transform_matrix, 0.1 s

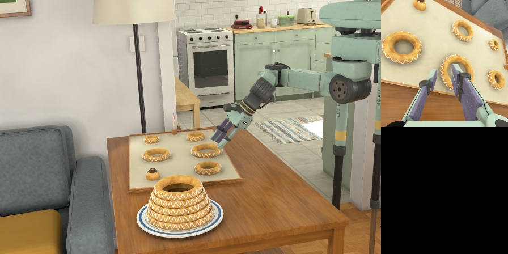R 657 -214 76, 51 -39 -77, -19 -92 34, 33. Base. Camera 1523 1100 614, -47 -83 -29, -86 51 -5
matrix: 0.839 -0.194 0.509 0.657 0.026 -0.919 -0.393 -0.214 0.544 0.342 -0.766 0.076; gripper: 0.033
base: 0.000 0.000 0.000

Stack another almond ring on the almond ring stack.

matrix: 0.839 -0.201 0.505 0.671 0.019 -0.918 -0.396 -0.223 0.543 0.342 -0.767 0.057
